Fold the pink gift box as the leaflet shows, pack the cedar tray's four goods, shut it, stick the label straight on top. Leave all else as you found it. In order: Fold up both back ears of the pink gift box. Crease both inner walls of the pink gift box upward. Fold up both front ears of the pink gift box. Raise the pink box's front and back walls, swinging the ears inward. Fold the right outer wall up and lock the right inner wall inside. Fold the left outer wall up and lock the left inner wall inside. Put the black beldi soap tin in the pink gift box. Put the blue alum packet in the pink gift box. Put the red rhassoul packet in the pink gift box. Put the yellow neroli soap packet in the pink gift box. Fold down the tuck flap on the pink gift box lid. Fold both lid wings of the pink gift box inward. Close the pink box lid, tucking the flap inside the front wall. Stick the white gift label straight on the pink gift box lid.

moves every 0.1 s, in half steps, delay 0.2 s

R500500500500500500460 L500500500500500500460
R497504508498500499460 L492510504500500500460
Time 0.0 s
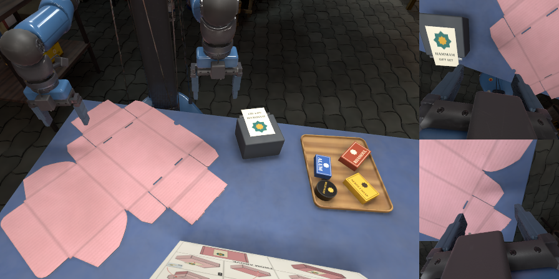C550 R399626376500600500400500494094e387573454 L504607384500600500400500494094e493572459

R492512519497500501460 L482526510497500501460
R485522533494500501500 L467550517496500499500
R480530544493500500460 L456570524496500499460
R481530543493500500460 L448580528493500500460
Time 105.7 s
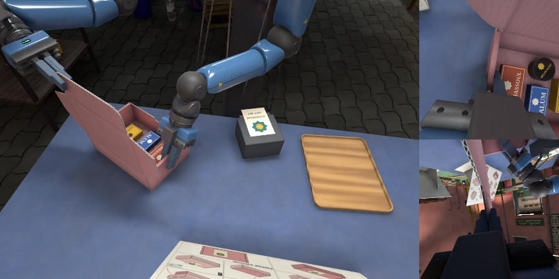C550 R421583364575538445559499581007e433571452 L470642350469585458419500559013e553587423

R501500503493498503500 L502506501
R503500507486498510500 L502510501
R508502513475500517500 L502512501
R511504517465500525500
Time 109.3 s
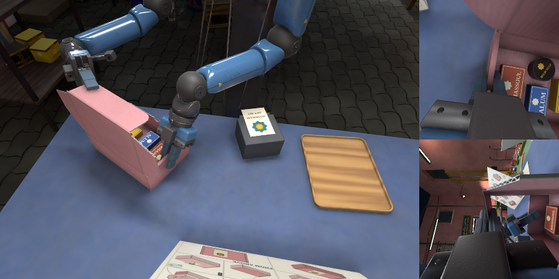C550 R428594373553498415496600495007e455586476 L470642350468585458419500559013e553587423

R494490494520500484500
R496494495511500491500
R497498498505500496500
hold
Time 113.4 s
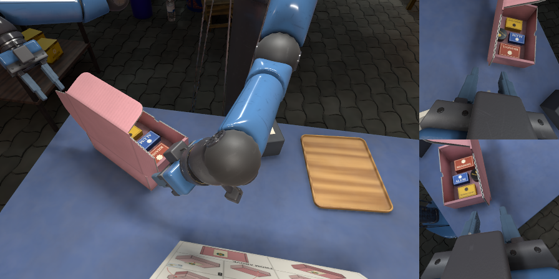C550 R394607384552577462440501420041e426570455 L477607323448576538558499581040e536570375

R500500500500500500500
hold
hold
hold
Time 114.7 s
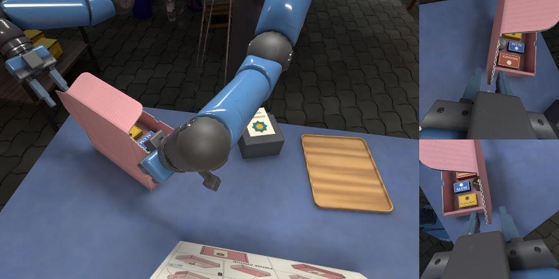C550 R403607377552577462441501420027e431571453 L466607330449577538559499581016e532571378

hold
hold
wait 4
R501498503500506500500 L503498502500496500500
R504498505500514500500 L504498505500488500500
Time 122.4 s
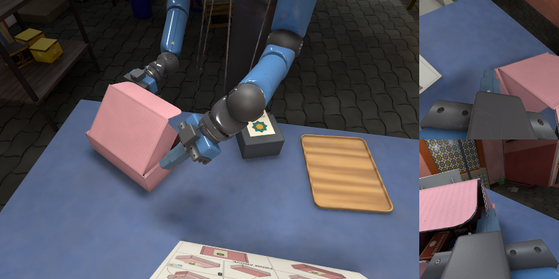C550 R429623392441507420420500560002e471585511 L470614330424562484471489595000e547586408

L425504498484554485500
L420516509483554482500
L419528521483550479500
L422544535485544476500
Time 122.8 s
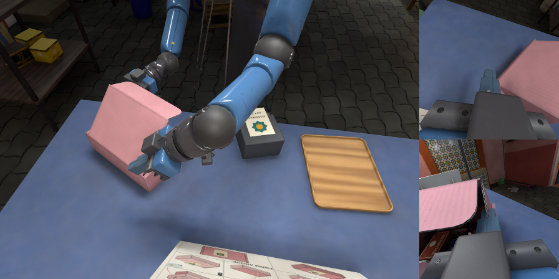C550 R429623392441507420420500560002e471585511 L453614328428569510514500599000e534577389

L426556547490540475500
L435562555492534476500
L446566560493526478500
L458568563495520482500
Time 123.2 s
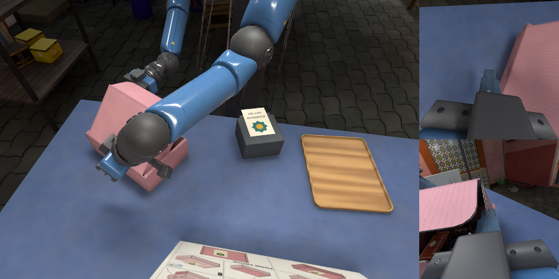C550 R429623392441507420420500560002e471585511 L435624337448582525547504588000e516567382

L472562561496514488500
L492550545497506493500
R500500500501500498522 L505536529499502497500
L506518513
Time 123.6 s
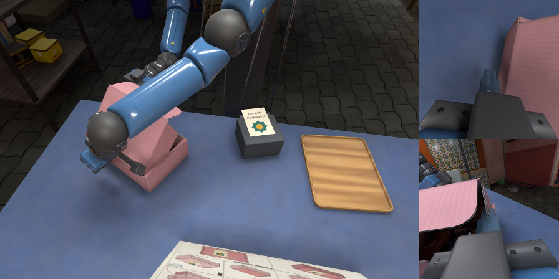C550 R429623392441507420420500559002e471585511 L427639350462588528559500580000e507562384

hold
hold
hold
hold
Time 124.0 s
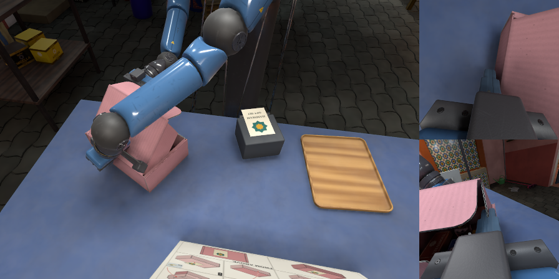C550 R429623392441507420420500559010e471585511 L428642353463588528560500580000e507562384

hold
hold
hold
R506500509500498500500
R514498519503496499500
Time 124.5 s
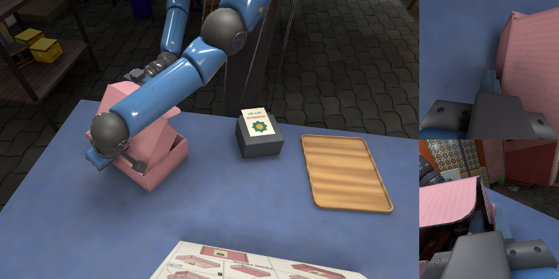C550 R429623392441508420420500559024e471585511 L428642353463589528560499580000e507562384

R526496534507492497500
R535494545510486492500
R537492546514484490500
R534490539518484490500
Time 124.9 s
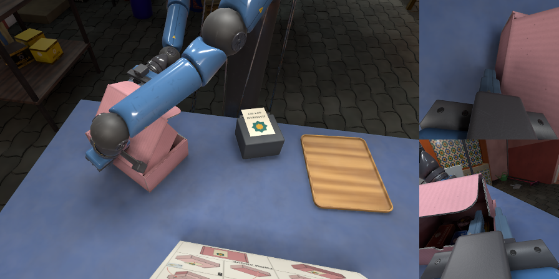C550 R434623399446513417416500554024e472582521 L428642353463589528560499580000e507562384

R533488534521482490500
R525484524518486490500
R519480510515492491500
R517482504517494492500
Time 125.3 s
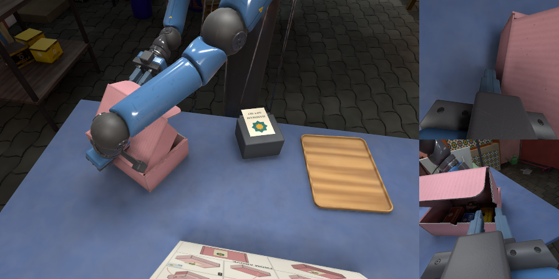C550 R441620407458529414410499544024e474576532 L428642353463589528560499580000e507562384

R516484501517494492500
R516484501517494492500
R521480497521496490512
R532470485532500485500
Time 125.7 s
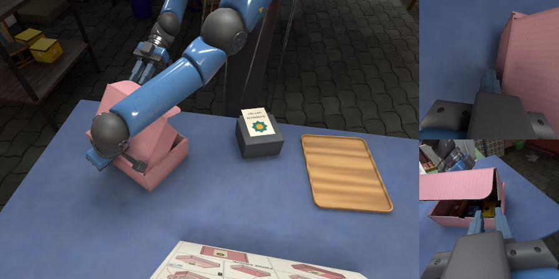C550 R444616408464543417408500540024e474575534 L428642353463589528560499580000e507562384

R541466470539504480500
R548474453539514480500
R550486439534524484500
R544496438522526488500
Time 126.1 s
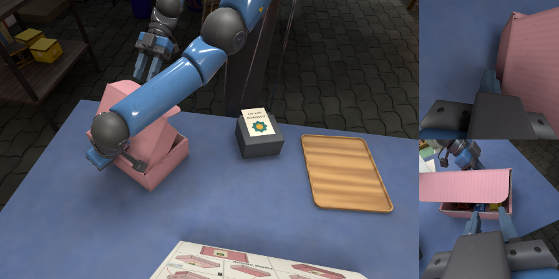C550 R453609402468567433410501544036e467582520 L428642353463589528560499580000e507562384

R534504448512524493500
R524506468507516497500
R514508483504510498500
R504522493 L499504502
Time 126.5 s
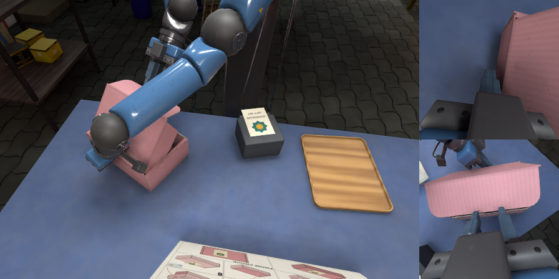C550 R461610390462576447419499558036e467587497 L428642352463589528560499580000e507562384

R499534497 L500508500
R496540495 L500510500
R492538490 L500510500
R488532485 L500508500
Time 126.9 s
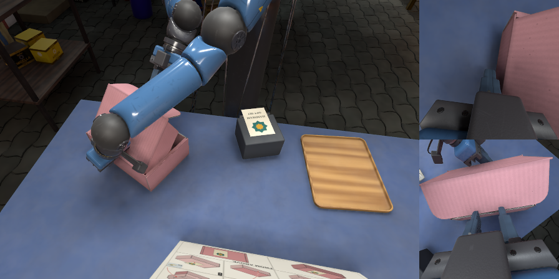C550 R461616389462577449420500560036e467587496 L428643353463589528560499580000e506561384

R484524480 L499508502
R483520479 L499508502
R484516480 L499508502
R491514489 L500510500
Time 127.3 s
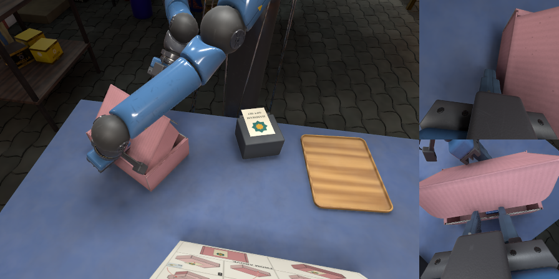C550 R458622385462577449420500560036e468587494 L428643353464589528560499580000e506560383

R498512496 L500512500
R500512500 L501514503
R502514501 L499514502
R502514501 L499514502
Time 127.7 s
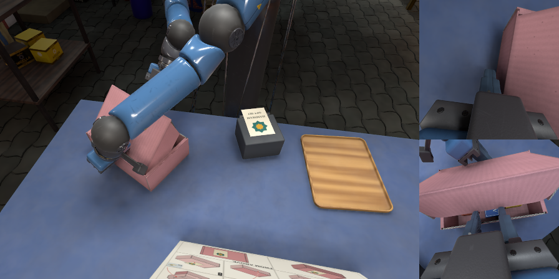C550 R458625384462577449420500560036e468587493 L428644352464589528560499580000e505559382

R502514501 L499514502
R501514503 L499516502
R502516504 L499518502
R502516504 L499520502
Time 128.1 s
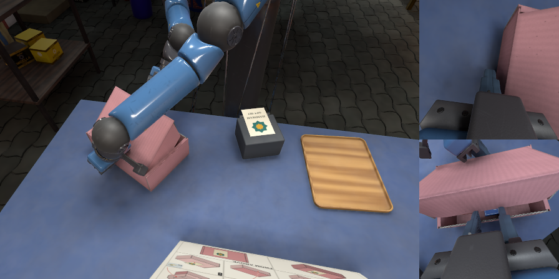C550 R458628385462577449420500560036e468587494 L428645352464589528560499580000e504558381

R501514503 L499522502
R502510501 L497520501
R501506498 L497518501e484472485
R499504497 L500514500e492482490
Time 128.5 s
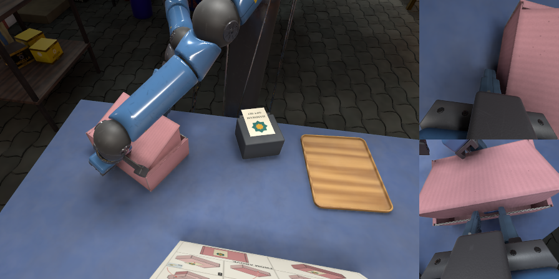C550 R459631387462577449420500560036e468587495 L428648353464589528560499580000e501553379

hold
hold
R499498497
R503496502
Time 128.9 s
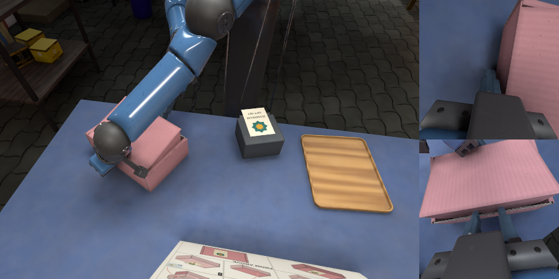C550 R459632387462577449420500560036e468587495 L428648352464589528560498580000e499550377

R508490510 Le513522509
R513478516
R516462520501500498500
R508438510505500496500
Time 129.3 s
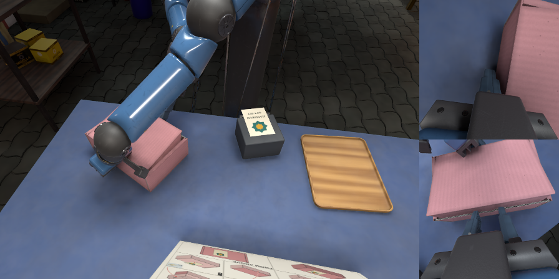C550 R461629389462577449420500560036e467587497 L428649353464589528559498580000e500551378

R494424491508500496500
R476440467508500496500
R464472450506500494500
R464508452505500496500
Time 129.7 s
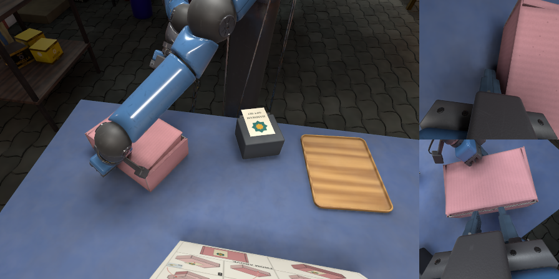C550 R460615388464580452420500559036e468587492 L428649353464589528559499580000e500551378

R474534466
R488552482
R498560496
R501556503
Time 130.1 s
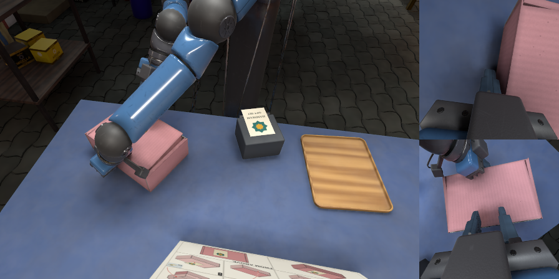C550 R454621380466582454419500559036e469587485 L428649352464589528559499581000e500552378

R502546501
R500534500
R500524500
R500512500
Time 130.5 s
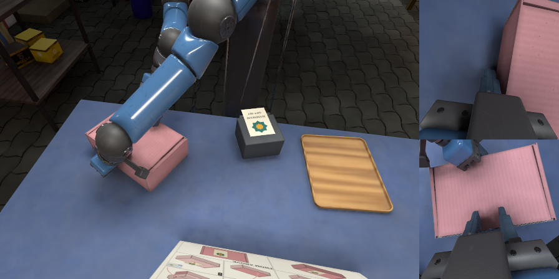C550 R454632380466582454420500559036e469587487 L428649353463589528560499580000e500552378

hold
hold
R500488500504502498500 L493484493
R493468500504506498500 L489462483502498501500
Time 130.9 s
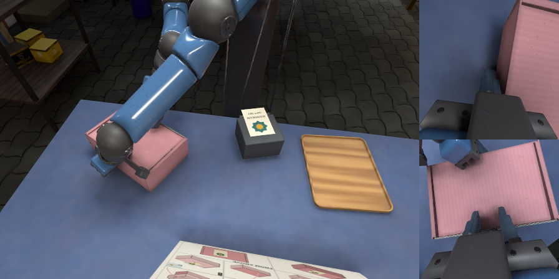C550 R454632380465581453420500559036e469587487 L428649353463589528560500580000e500552378

R466452494507520493500 L493438474506488499500
R437452494513536487500 L504426469509476494500
R421458493517544482500 L523438469514464490500
R413466493516548479500 L536458474518454488500
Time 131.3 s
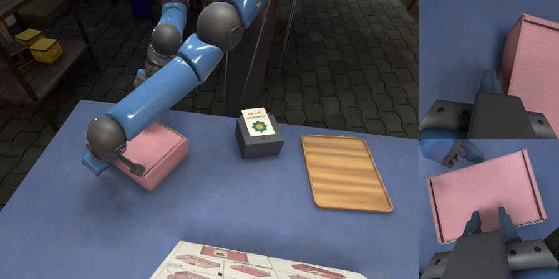C550 R447624379464586464430500571036e469587479 L427637347462588528552495585000e506559381

R412470492514550478500 L543472478522448488500
R412470492513552477494 L545474479524448489530
R413470493510550478500 L545476479524450492500
R421470493507546478500 L544476481525450495500
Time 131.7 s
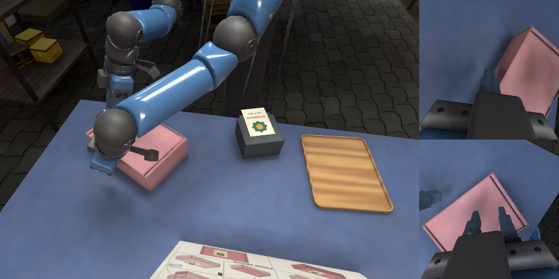C550 R427617377471595487462501592036e462583460 L436629342460588527516478596000e515567383

R437476494505536482500 L545476482524450497500
R456484497503526488500 L547476480524450499500
R478492500502514494500 L545476482525450502500
L544476481524450504500
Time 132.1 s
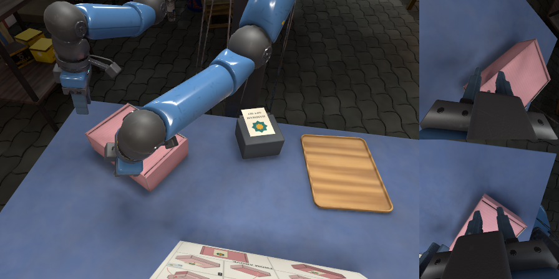C550 R413612376482598498489500599030e452576448 L446624338451584525478460589030e525573386

L545476479523450508500
L547476480522450510500
L545476482521450512500
L542476480520450513500
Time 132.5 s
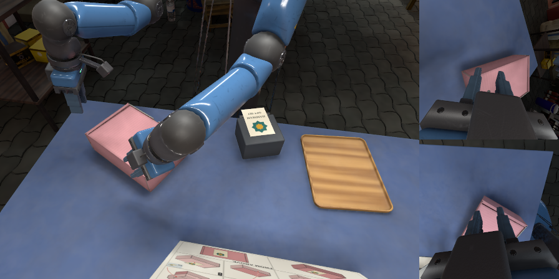C550 R412611376483599499491500600030e452576448 L457619333438576518450444566030e535578391

L542476480519450515500
L544476481518450517500
R500498500 L545476482517450518500
L545476479513450520500
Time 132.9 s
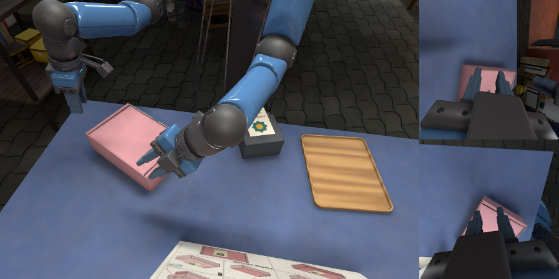C550 R412611376483599499491500600030e452576448 L467613329426567502437430534030e544583400

L545476479510450521500
L544476481509450523500
L544476481506450523500
L545476479505450522500
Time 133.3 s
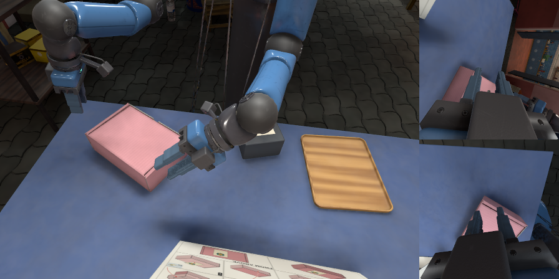C550 R412611376483599499491500600030e452576448 L477608325420555477443418503030e551587413

L545476479502450523500
L544478481501448524500
L544478481498450525500
L541478482495454523500
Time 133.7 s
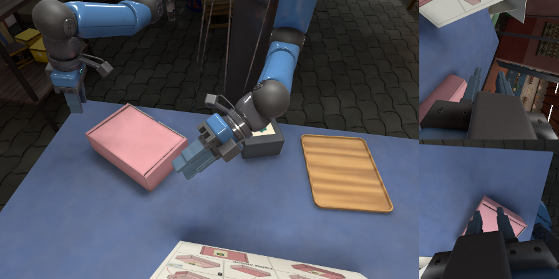C550 R412611376483599499491500600030e452576448 L487602320426542447462409482030e556587426

L533482486495462516500
L523486491495474511500
L512494493498486506500
hold
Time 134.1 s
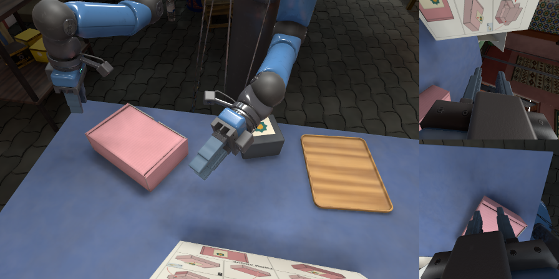C550 R412611376483599499491500600030e452576448 L495598317439530427480405477030e559587434

hold
hold
hold
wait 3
R500500500
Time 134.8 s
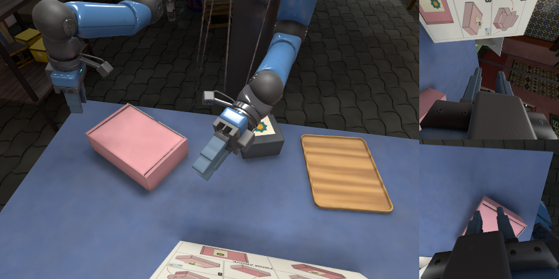C550 R412611376483599499491500600030e452576448 L495598317441530425482405476030e559587435

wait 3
B499497503
B497492509
B495485515
L498498506 B494480521
B493475526
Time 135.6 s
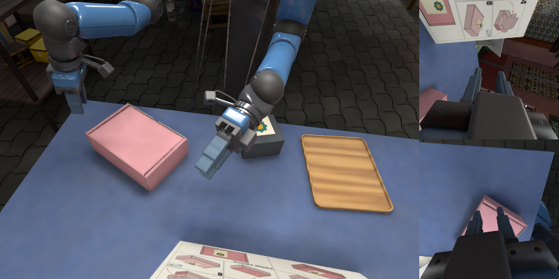C550 R413611375483598499488499599030e450576449 L497599318442530424482405476030e558587438

B492470532
B490464537
B489460542
B489457545
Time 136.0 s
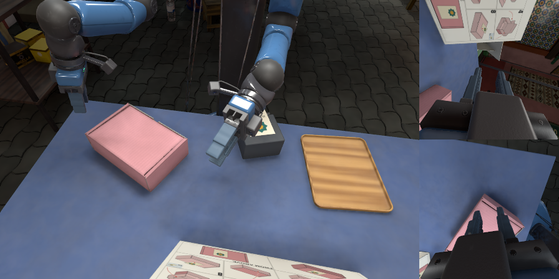C550 R414611376483598497479499598030e444576452 L503599328450530419485405474030e553587453

B489454549
B488451552
B487449554
B486447556
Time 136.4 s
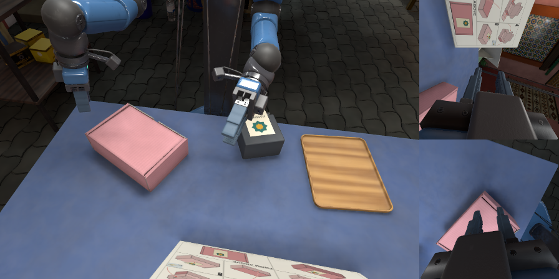C550 R416611377484598494464500593030e435576457 L512598342463530412489405472030e542587473

B486446557
B486446557
B487446557
B487447556
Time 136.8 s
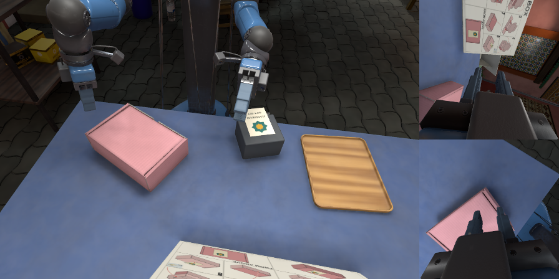C550 R418611378485598491448500586030e423576460 L518598361479530407494405471030e525587495

L499500497 B487448554
B487451552
B488453550
B489457546
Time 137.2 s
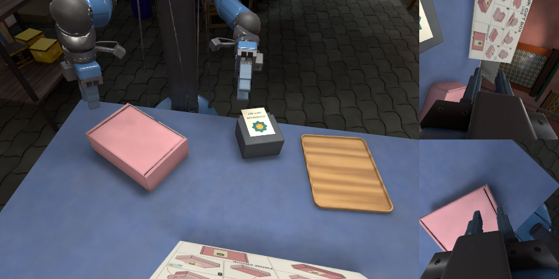C550 R420611380487599489435500576030e410576461 L522598380495530405499405470030e506587513

B489461542
B490465537
B491469533
B493474527
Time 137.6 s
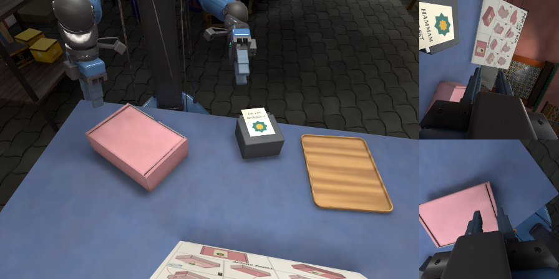C550 R421611381488599487425500566030e401576460 L522598395508530405503405470030e488587525

B494480522
B496486516
B497491510
hold
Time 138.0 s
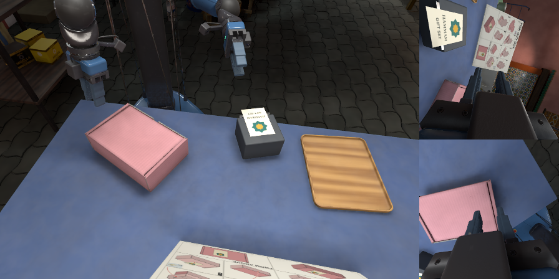C550 R422611382489599487421500561030e396576459 L521598402515530406505405470030e479587530

hold
hold
hold
L500500500498500499500
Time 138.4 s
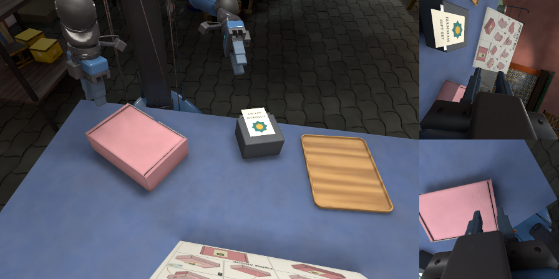C550 R422611382489598486420500560030e396576459 L522598403515530406505405470030e478587530

hold
hold
hold
hold
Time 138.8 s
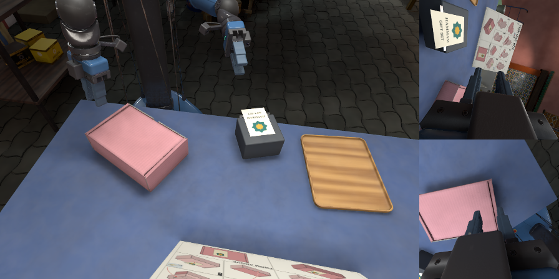C550 R422611382489599487420500560030e396576459 L522598403515529406505404471030e478587530

L510510492
L520524484
L533542479
L541556477
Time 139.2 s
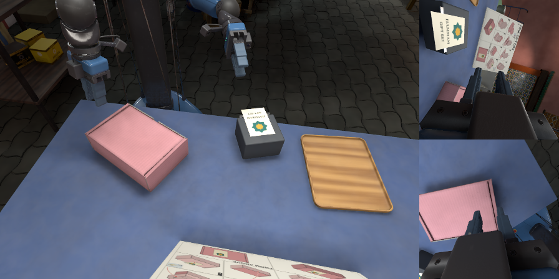C550 R422611382489598486420500560030e396576459 L524601401515529406505404471030e479587528

L543568485500498500500
L540570500
L527554532
L513534557
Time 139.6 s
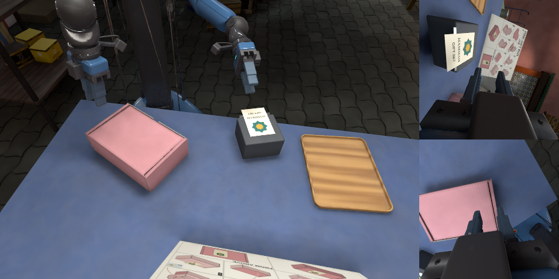C550 R422611382489599487420500560030e396576459 L533615398516529406505404471030e482587521

L504528545
L501524517
L501516503
hold
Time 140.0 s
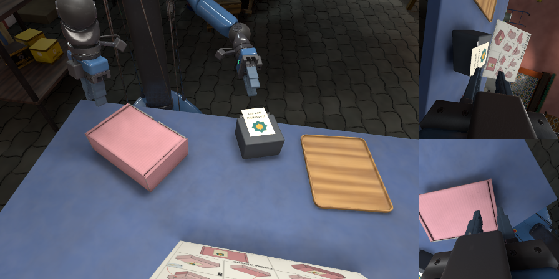C550 R422611382489598486420500560030e396576459 L535622407516529406505404471030e479587525

hold
hold
hold
hold
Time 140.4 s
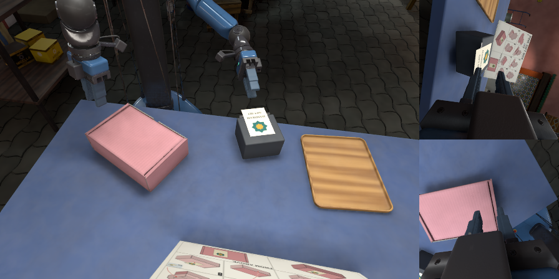C550 R422611382489599487420500560030e396576459 L535623407516529406505404471030e479587525

hold
L500498500
hold
hold
L498506499496500499500
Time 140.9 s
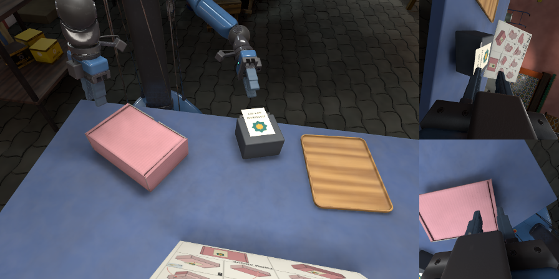C550 R422611382489599487420500560030e396576459 L535623407516529406505404471030e479587525

L498512496491500499500
L499518494485500497500
L498526492481502497500
L499530490478500497500
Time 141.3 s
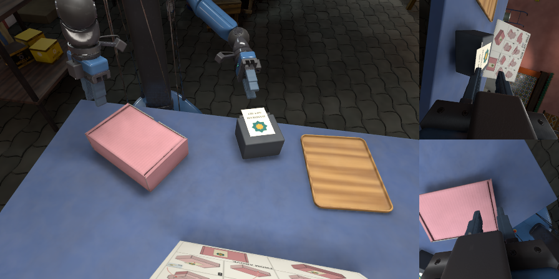C550 R422611382489598486420500560030e396576459 L534625406516524404504403476030e480587524

L502530487476500496500
L504528483477500495500
L507516476483498496500
L507504468491498499500
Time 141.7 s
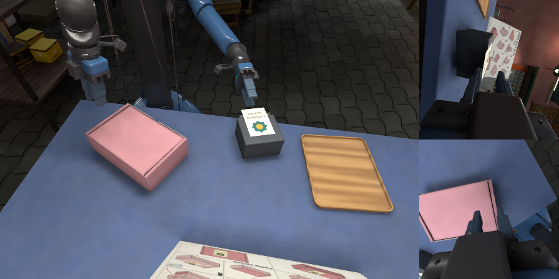C550 R422611382489598486420500560030e396576459 L534632403516508402501400493030e486587516

L504500469496500499500
L504500476498500499500
L502498487
L501498496
